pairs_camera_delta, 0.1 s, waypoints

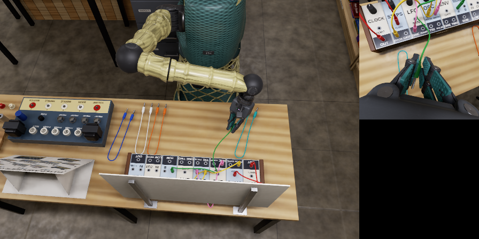R 239 29 1266, -18 71 68, -77 -53 35, 12. Base. Camera 2160, -7 -46 -88

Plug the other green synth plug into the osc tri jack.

position x=-44 y=-1 z=+3 rotation rx=-4.8 ry=-11.5 rz=-17.4 grip=-12 | base forward=+0 left=+0 turn_left=+0.0
